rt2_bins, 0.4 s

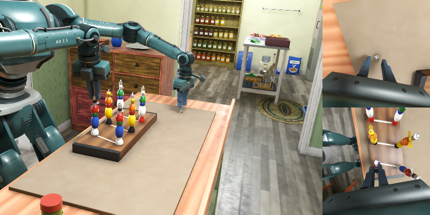R 388 -99 188, -1 26 -97, 100 8 1, 11. L 593 344 55, 0 0 -100, -34 -94 0, 30. Base. Camera 877 -997 508, -26 91 -33, 95 29 6

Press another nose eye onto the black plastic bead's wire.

0 129 128 136 128 128 128 254 128 128 128 128 128 128 185 128 128 128
